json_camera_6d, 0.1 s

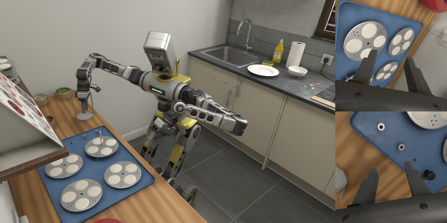R -479 -10 1436, -6 92 38, 10 38 -92, 44. L -75 147 1106, -60 80 9, -48 -26 -84, 46. Base. Camera 931, 3 -85 -52
{"right": {"position": [-0.479, -0.010, 1.436], "rotation": [0.993, 0.020, 0.119, 0.103, 0.382, -0.918], "gripper": 0.044}, "left": {"position": [-0.075, 0.147, 1.106], "rotation": [0.647, 0.545, -0.533, -0.476, -0.257, -0.841], "gripper": 0.046}, "base": [0.000, 0.000, 0.000]}

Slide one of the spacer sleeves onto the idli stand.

{"right": {"position": [-0.482, 0.008, 1.437], "rotation": [0.963, 0.175, -0.203, -0.248, 0.286, -0.926], "gripper": 0.044}, "left": {"position": [-0.088, 0.165, 1.112], "rotation": [0.534, 0.479, -0.696, -0.600, -0.366, -0.712], "gripper": 0.046}, "base": [0.000, 0.000, 0.000]}
